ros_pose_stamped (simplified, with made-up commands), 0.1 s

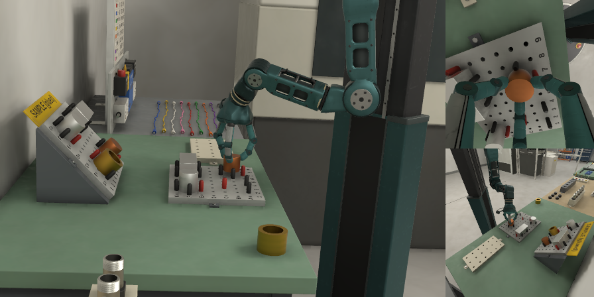R 203 -238 71, 0 0 -100, -5 100 0, 39, tips 0 -28 151, 24 14 151, -24 14 151. Base. Camera 1347 939 499, -66 -71 -24, -74 67 6
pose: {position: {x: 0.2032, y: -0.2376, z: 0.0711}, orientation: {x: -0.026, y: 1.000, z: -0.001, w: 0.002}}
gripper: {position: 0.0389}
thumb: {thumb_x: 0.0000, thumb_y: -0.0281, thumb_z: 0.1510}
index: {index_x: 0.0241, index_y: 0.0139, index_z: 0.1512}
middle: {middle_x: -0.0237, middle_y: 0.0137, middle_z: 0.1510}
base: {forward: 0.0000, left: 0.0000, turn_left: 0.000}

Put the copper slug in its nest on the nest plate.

pose: {position: {x: 0.2032, y: -0.2372, z: 0.0682}, orientation: {x: -0.026, y: 1.000, z: -0.002, w: 0.003}}
gripper: {position: 0.0242}
thumb: {thumb_x: 0.0000, thumb_y: 0.0034, thumb_z: 0.1338}
index: {index_x: -0.0119, index_y: -0.0091, index_z: 0.1252}
middle: {middle_x: 0.0122, middle_y: -0.0093, middle_z: 0.1245}
